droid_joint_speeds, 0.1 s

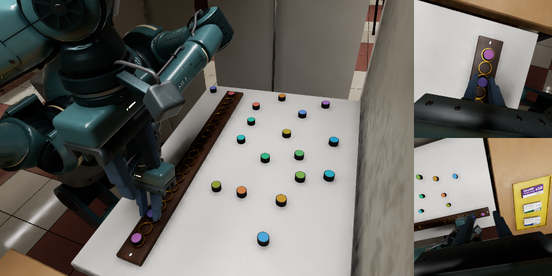R joints 154 48 -125 87 -51 109 -148, 399 -311 280, 0 0 -100, 0 -100 0, 44. L joints 114 -17 -98 87 112 -61 10, 289 -227 39, 0 -27 -96, -100 0 1, 22. Torso joints 249. Base. Camera 607 -492 532, -38 67 -63, 91 40 -12

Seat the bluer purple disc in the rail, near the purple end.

[0.00, 0.00, 0.00, 0.00, 0.00, 0.00, 0.00, 0.60, 0.00, -0.01, -0.01, 0.01, -0.01, 0.01, 0.01, 0.86, 0.000, 0.000, 0.000, 0.00]
